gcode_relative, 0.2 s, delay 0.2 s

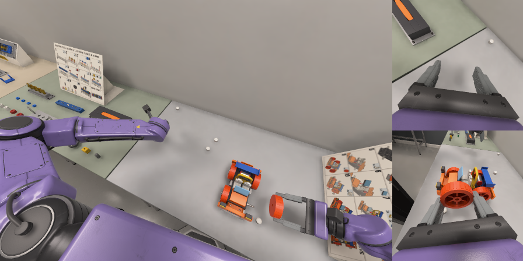R 305 -210 968, 13 88 -46, 96 0 27, 67. L 510 347 958, 56 44 -70, 61 -79 0, 78. Base. Camera 120 24 1523, 59 18 -79, 30 -95 0

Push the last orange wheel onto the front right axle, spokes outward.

T1 G91 G1 X2.3 Y24.9 Z-10.0 A0.1 B0.0 C-0.1 S57.7
